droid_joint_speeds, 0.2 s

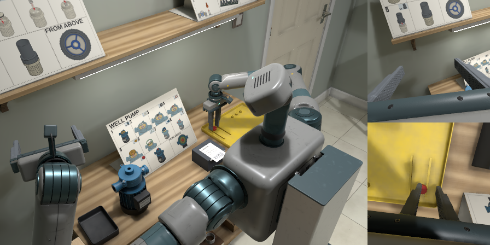R joints 80 56 -93 95 -97 79 -139, 606 -390 853, 0 0 -100, 2 100 0, 36. L joints 15 76 61 128 -82 89 20, 411 479 1396, 92 -26 -28, -28 -96 -3, 128. Torso joints 717. Base. Camera -305 662 1939, 58 -54 -61, -68 -73 -1

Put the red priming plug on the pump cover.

[0.00, 0.00, 0.01, -0.14, 0.03, 0.00, -0.14, 0.73, 0.00, 0.00, 0.00, 0.00, 0.00, 0.00, 0.00, 0.00, 0.000, 0.000, 0.000, 0.00]
